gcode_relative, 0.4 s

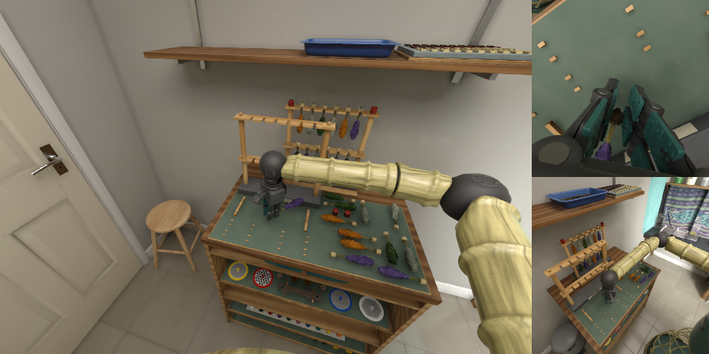R 671 114 71, 7 2 -100, 77 64 7, 16. Camera 135 18 647, 78 17 -60, 21 -98 0

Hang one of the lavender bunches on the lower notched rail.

G91 G1 X6.0 Y6.4 Z16.2 A4.9 B-4.1 C-15.5 S13.5
